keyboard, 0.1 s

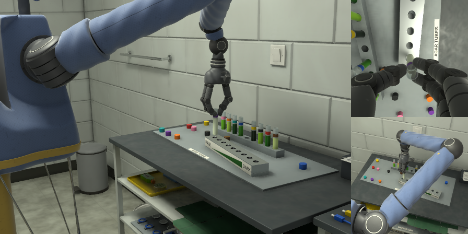R 158 358 1666, -4 100 -1, -94 -4 -34, 7, tips 0 -15 176, 15 15 178, -15 15 178. Camera 523, -1 22 97, 100 3 0

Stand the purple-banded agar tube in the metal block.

> a1 f2 w3 x7
